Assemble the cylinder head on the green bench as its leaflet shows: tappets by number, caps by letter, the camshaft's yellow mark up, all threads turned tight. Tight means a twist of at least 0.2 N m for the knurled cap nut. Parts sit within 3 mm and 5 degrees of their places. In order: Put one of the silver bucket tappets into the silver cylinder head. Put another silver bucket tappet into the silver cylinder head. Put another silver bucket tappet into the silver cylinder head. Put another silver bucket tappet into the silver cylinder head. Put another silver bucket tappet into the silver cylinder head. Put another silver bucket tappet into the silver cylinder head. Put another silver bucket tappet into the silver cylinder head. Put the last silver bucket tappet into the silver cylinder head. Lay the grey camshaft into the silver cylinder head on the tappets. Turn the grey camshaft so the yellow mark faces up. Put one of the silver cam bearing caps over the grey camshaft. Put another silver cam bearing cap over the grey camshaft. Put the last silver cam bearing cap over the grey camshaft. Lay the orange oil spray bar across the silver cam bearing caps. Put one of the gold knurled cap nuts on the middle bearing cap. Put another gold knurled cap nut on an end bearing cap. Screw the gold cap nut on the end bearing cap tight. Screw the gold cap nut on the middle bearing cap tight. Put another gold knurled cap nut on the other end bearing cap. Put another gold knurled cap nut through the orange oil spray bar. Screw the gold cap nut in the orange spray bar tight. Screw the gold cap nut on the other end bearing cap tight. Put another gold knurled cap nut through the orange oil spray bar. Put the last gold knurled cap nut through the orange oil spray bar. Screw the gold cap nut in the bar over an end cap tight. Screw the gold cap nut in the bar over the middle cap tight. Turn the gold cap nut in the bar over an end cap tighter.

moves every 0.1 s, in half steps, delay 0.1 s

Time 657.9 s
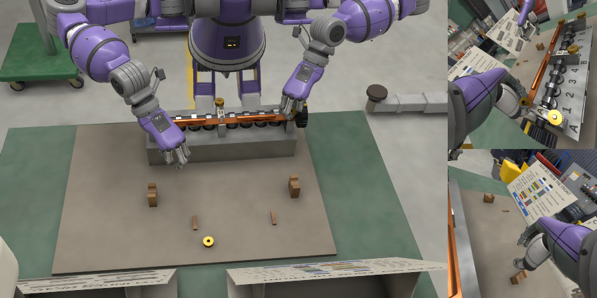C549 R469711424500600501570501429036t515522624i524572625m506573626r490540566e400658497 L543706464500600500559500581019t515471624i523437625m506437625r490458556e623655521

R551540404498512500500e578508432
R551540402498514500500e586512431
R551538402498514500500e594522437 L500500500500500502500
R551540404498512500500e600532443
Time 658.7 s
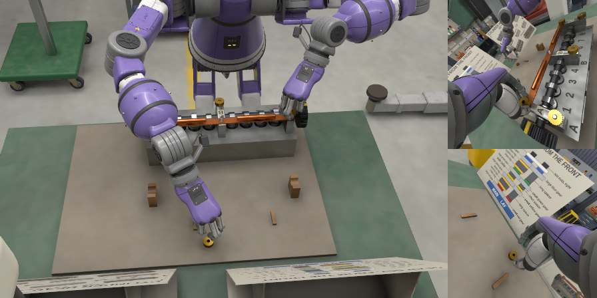C549 R490727387500600501558501419035t515522624i524572625m507572626r490540566e439668471 L544706464499600500559500581018t516470624i524437625m505437625r490457555e623655522

R500524492498502500500 L498498500
hold
hold
hold
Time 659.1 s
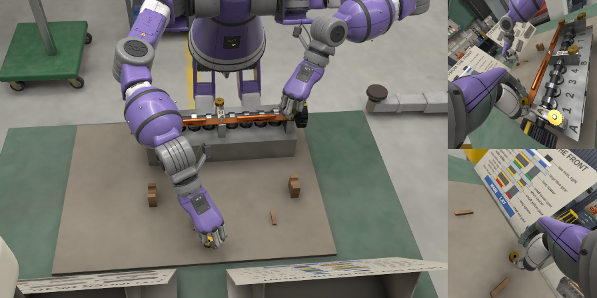C549 R491732385500600500557500418035t515522624i524572625m507572626r490540566e443672470 L543706464499600500559500581018t516470624i524437625m505437625r490457555e623655522

R498500500
R498502500
R496510498 L500506500t499490497
R496522498 L500512500500504500500
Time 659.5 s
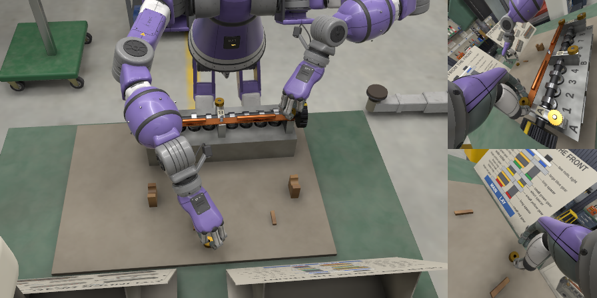C549 R490732385500600500557500418035t515522624i524572625m507572626r490540566e443672470 L543706464499600500559500581018t516470624i524437625m505437625r490457555e623655522

R496530498 L500510500500532500500
R498532498 L500504500500566500500
R498530498 L500502498500588500500
R500526500 L500502498500594500500
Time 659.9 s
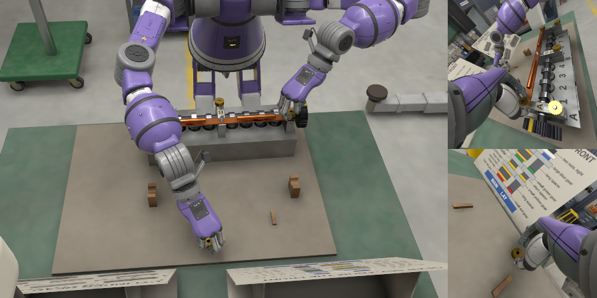C549 R490738385500600500557500418035t515522624i524572625m507572626r490540566e443676470 L544707464500600500580500560018t515471624i524438625m505438625r490457555e623658522

R500518500t500505500i500494500m500494500 L500502498500602500500
Rt500511500i500489500 L500502498500604500500
Ri500495500m500494500 L500502498500606500500
Rt500499500i500495500m500494499 L500502498500606500500
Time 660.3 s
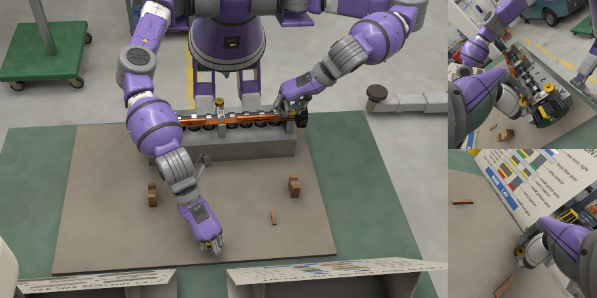C549 R490740385500600500557500418023t515528624i524565626m507568626r490540566e444678470 L544707464500600500600500493018t516470624i524438625m505438624r490457555e620662513

R498504500t500500499m499498499 L500502498500606500500e438504426
Rt500505499i499494499m499498499r500500498 L498502498500606498500
Rt501511497i499494498m499497498r500500497 L498502498500604498500
Rt501511497i499493497m500496498 L498502498500606498500e426496440
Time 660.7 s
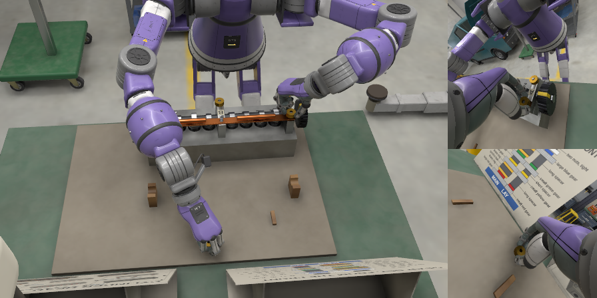C549 R490740385500600500557500418020t515529624i524564626m506564625r490540565e444678470 L544707464499600500569501427018t516470624i524437625m505438625r490457555e608664498

Rt501510498i499492498m500495499r500500497 L500502498500608496500
Rt501509498r500500497 L498502498498606496500t497491498i499505498m501503499e433470462
R498492502 L498502498500560496500t499496499i499503499m500502499e457454483
R498476502r500500497 L500500498500474496500t500501500i500501500m500501500
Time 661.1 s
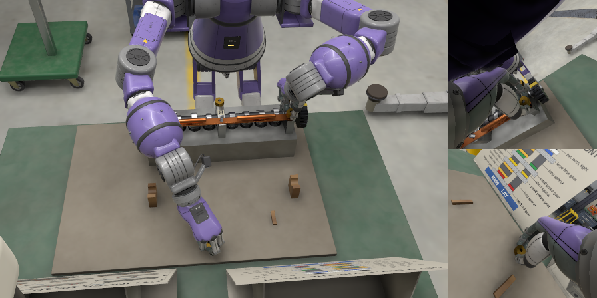C549 R490740385500600500557500418018t515530624i524564626m506563625r490540561e444678470 L544708463499600500502500400018t517470624i524437625m506437625r490457555e594662488

R502456516500492500500 L502500498500410498500i500499500m499499500e551490533
R507444542500482500500t501510497m500496498r500501497 L502500500500386500500t500502500i500499500m500499500
R508438566500474500500e433448520 L502498500500382498500t500502500i500498500m500498500e580496560
R506446582500468500500e431456524 L500498500500382498500t500503500i500498500m500498500
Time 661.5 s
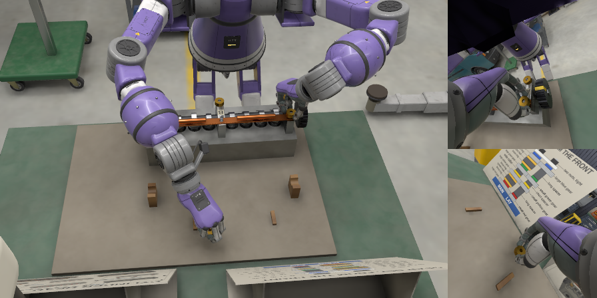C549 R490731391500600500564500423018t515530624i524563626m506563625r490541558e438673471 L544708463500600500558501418022t516472624i525435626m505435625r490457555e601658493

R509452590502464498500r500501498e433464530 L502498502500380500500t500502500
R511452590502464498500 L502500502498384500500i500498500m500498500r500500501
R511454588502464500500 L502500502500386500500i499498500r500502505e556490580
R511456588502464500500 L502500502500388502500t499501500m501498500r500501505
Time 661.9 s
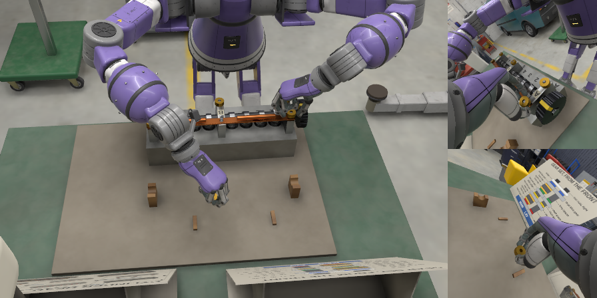C549 R492721409500600499581499441018t514530624i524563626m506563625r490542556e425665476 L544708463501600500599499489026t516474624i525432626m505433625r490457556e615657508

R508460582502466500500 L500498502498396502500t499497501i499506500m501504501r500502509e530474565
R508462574502470500500 L498500502498406500500
R508464568502472500500 L498498504498414500500t499496501i500506500m500505500
R508466564502474498500 L500498502498454502500t500499499i500502499m500501499e508506514
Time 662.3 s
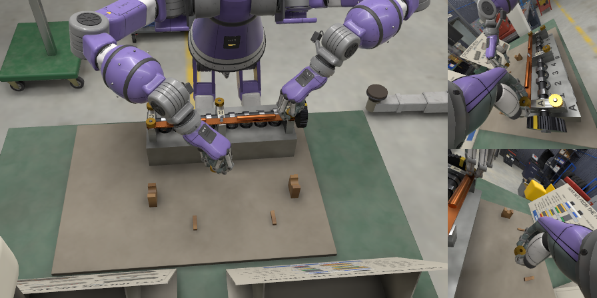C549 R494713425500600499592500461018t514530624i524563626m506563625r490542556e416662481 L544708464500600501582499557022t515473625i524436626m506436626r490459565e622652521

R508468566502472498500 L500500500500520502500t501494498i500503498m500503498e508540492
R510464570502472500500 L502502498502568500500t501490497i499505498m500505498r500500497
R508462574502470500500e486482516 L502500498500594500500t501488497i499506499m500506498
R508458578500468500500t503510498r500501500 L500500498498604500500r500500497
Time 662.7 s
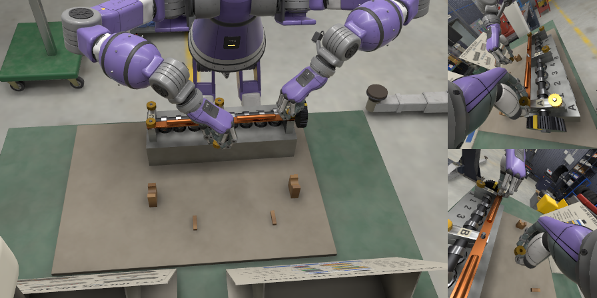C549 R495706439500600500598500479018t514530624i524563626m506563625r490542556e412660485 L544708464500600501591500542019t516471624i524437625m506437625r490459564e623657521

R508458584500466500500 L500500498500608500500t499490497i499507498r500500497
R511458588502464500500 L500500498500614500500e448508422
R508482568502470500500 L500500498500618500500r500500497
R505516544502480500500 L500500498500620500500
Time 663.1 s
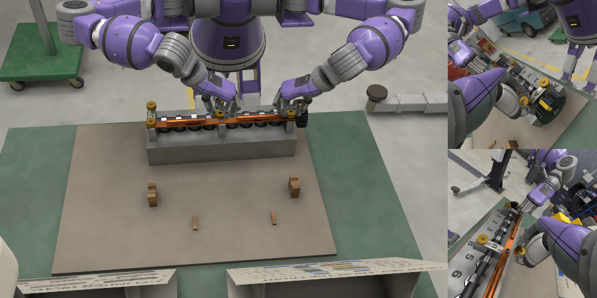C549 R497698456500600499600500503018t516530624i524563626m506563624r490543556e409657488 L544707464500600500594500466018t516470624i524437625m506437625r490459561e616661508

R503534520 L498500496502616498500r500499497e420504422
R502524506 L498500496500616498500e416494430
R500510502t501511497m500497499 L498500498500586498500
R500504500 L498500498500542498500t499491498r500499498
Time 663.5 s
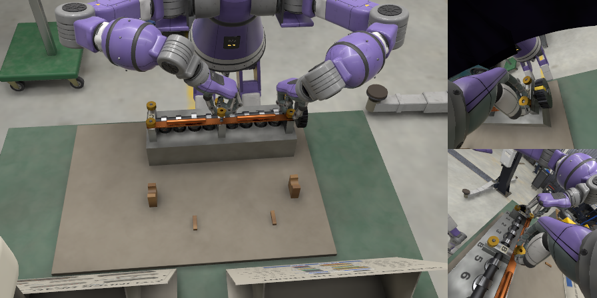C549 R497703460500600500600500509018t516530624i524563626m506563624r490543556e408659488 L544708463499600500540501408018t516470624i524437625m506437625r490458558e601661493

hold
hold
R500502496 L498500498498546498500t499492498m500505498e469490483
R502504492 L498500498498576498500t500496499i499503499m500502499e451484473
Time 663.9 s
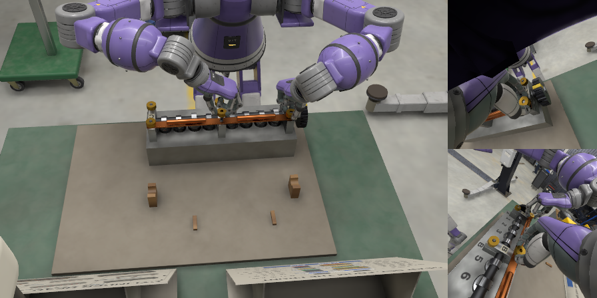C549 R497703460500600500600500509018t515530624i524563626m506563625r490543556e408659488 L544708463499600501529501404018t516470624i524437625m506437625r490458556e597661490

R500508494 L498500498500524498500t501500500i500499500m500499500
R500508498 L500500498500440498500t500501500i500499500e533494521
R502508500 L502500500500392498500t499502500i500499500m500498500
R502506500 L502498500500392500500t499503500i500499500m500498500
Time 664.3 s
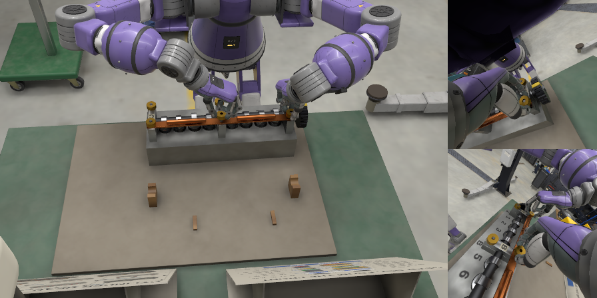C549 R497705459500600500600500509018t515530624i524563626m506563625r490543556e408660488 L543708463500600500531500405021t516471624i525434626m506435625r490458556e595660489

R500506500 L502498500500430500500t500504500i500497500m500497500e549498537
L500500500500470500500t500503500m500497500r500501501
Lt500501500r500501505
Lt499500500i499499500r500501505
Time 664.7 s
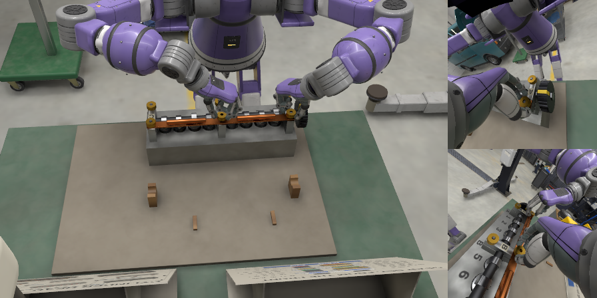C549 R497706459500600500600500509018t515530624i524563626m506563625r490543556e408660488 L543708463500600500567500426028t516475624i525432626m506432625r490458556e605659496

Lt499500500r500501506
Lr500501505
L502498502r500501504
L502498504r500500503
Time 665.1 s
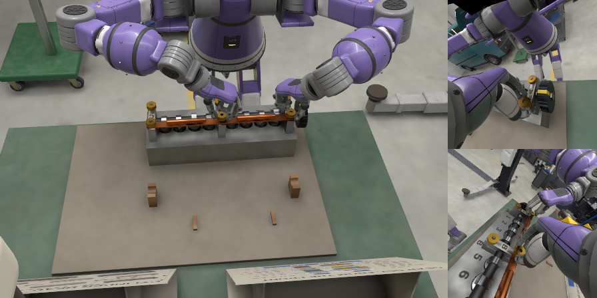C549 R497706459500600500600500509018t515530624i524563626m506563625r490543556e408660488 L543708463500600500567500426029t515475624i524431626m506431625r490460564e605660496

L500498506
L500498504
hold
hold
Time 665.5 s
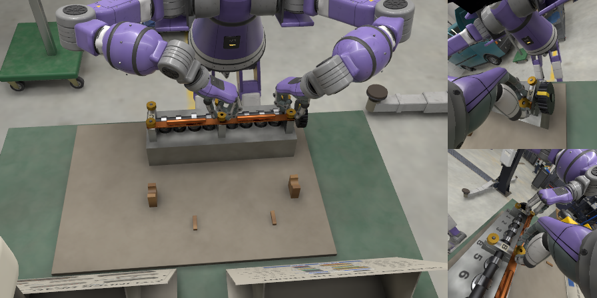C549 R497706459500600500600500509018t515530624i524563626m506563625r490543556e408660488 L544707464500600500567500426029t515475624i524431626m506431625r490460566e606659497

hold
R500506500 L500500500500454500500
R500512500500506500500 L500500500500408500500e560498562
R502510500500538502500 L504500502500388500500
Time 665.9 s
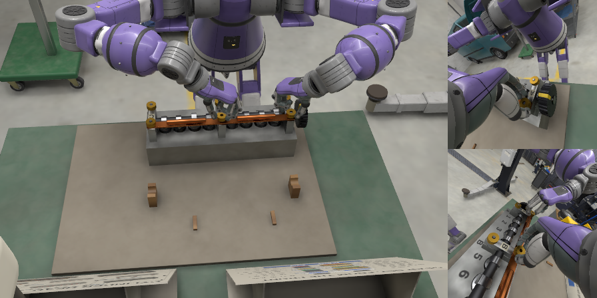C549 R497707459500600500600500508018t515530624i524563626m506563625r490543556e408660488 L543707464501600500581500441029t515475624i524431626m506431625r490460566e608660499

R502502500498574502500e479464529 L502500504500386502500e560490582
R500502500498590500500 L500500502500392502500
R500502500500590498500t501511497i499495498m500498500 L500498500498396502500i500502500m500501500
R502502500500546498500t501505499i499497499m500499500 L500500500498402502500t500496500i500506500m500505500e526478557
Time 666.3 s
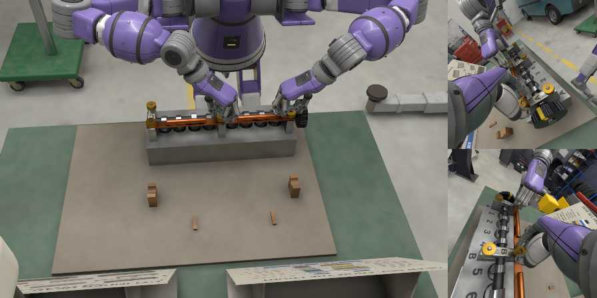C549 R497707459499600500592500460018t515530624i524563626m506562624r490543556e405655492 L544707465501600501599499515029t515475624i524431626m506431625r490460566e620658514

R502500498500480500500t501500500i500500501m500500499 L498500502498408502500i500506500
R500500498500432500500t501499500i500501500m500501499e504540484 L498498502500418502500t500496500i500506500m500501500
R500502498500414500500t501499500i500502500m500502500e509564472 L500500500500476502500t500496500m500500499e506518504
R500502498502412500500t499498499i500502499m500503500 L502500498500542500500t500499500i500502499m500503499e506550484
